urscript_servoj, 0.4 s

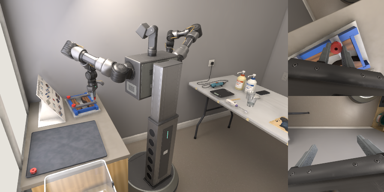R joints -10 123 9 121 -69 26 131, 364 -505 299, 0 0 -100, 0 100 0, 110. L joints -66 147 37 119 -47 0 -150, 449 290 102, 0 -1 -100, -68 73 0, 29. Torso joints 751. Base. Camera -939 873 869, 69 -57 -45, -62 -78 4
servoj([-0.1754, 2.1482, 0.1484, 2.1133, -1.2065, 0.4494, 2.2932]) # right
rq_move(0) # right
servoj([-1.1552, 2.5640, 0.6541, 2.0831, -0.8129, 0.0083, -2.6188]) # left
rq_move(188) # left
set_torso([0.751])
set_base([0.000, 0.000, 0.0000])

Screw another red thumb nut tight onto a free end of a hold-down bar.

servoj([-0.1778, 2.1465, 0.1480, 2.1144, -1.2050, 0.4458, 2.2943]) # right
servoj([-1.1685, 2.5543, 0.6728, 2.0805, -0.8293, 0.0022, -2.5290]) # left
rq_move(153) # left
set_torso([0.753])
set_base([0.000, 0.000, -0.0001])
